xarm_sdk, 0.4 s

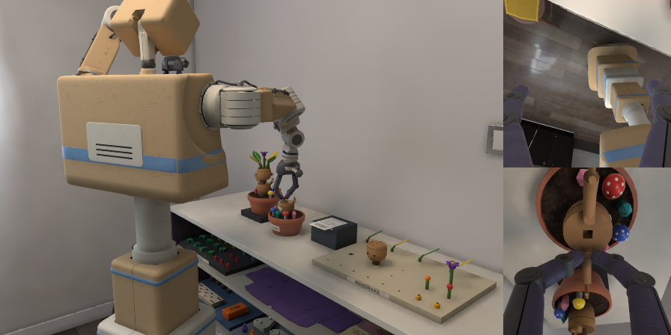R 551 -149 137, 10 18 -98, -80 59 2, 5, tips 0 -11 146, 0 11 146. L 404 245 505, 0 0 -100, 0 -100 0, 126, tips 0 75 146, 0 -74 147. Base. Camera -841 -809 565, 85 49 -20, 50 -87 -1
right.set_servo_cartesian([550.6, -149.0, 136.6, 178.7, 11.9, -126.7])
right.set_gripper_position(34)
right.move_thumb(0.0, -10.8, 145.5)
right.move_index(0.0, 10.8, 146.1)
left.set_servo_cartesian([403.6, 245.2, 504.9, -180.0, 0.1, 0.0])
left.set_gripper_position(850)
left.move_thumb(0.0, 74.5, 146.0)
left.move_index(0.0, -74.1, 146.5)
base.move(0.0, 0.0, 0.0)

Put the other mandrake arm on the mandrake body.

right.set_servo_cartesian([550.0, -148.1, 134.2, 178.7, 11.9, -126.7])
right.set_gripper_position(0)
right.move_thumb(0.0, 0.3, 140.9)
right.move_index(0.0, -6.3, 138.3)
left.set_servo_cartesian([403.5, 245.3, 504.9, -179.9, 0.1, 0.0])
base.move(0.2, 0.1, 0.0)
